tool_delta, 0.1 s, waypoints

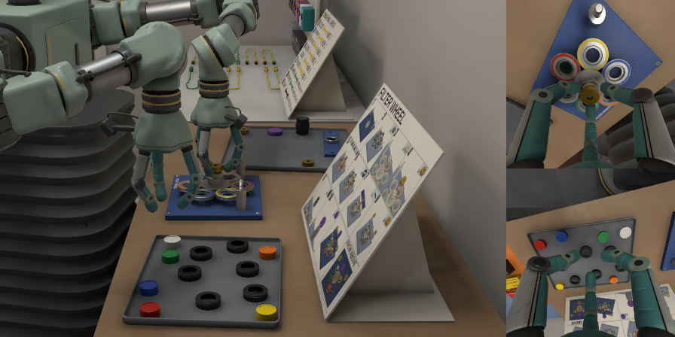R -138 441 1097, 0 100 0, 65 0 76, 37, tips 0 -27 146, 23 13 147, -23 13 147. L -75 499 1428, 0 100 0, -38 0 -92, 36, tips 0 26 147, 22 -13 147, -22 -13 147. Base. Camera 573, 0 33 94, 100 -1 0

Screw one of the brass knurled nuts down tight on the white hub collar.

R500501500501500498500t500501500i500500500m500500500 L500500500500500500499t500500500i499500500m500500500 B500500500
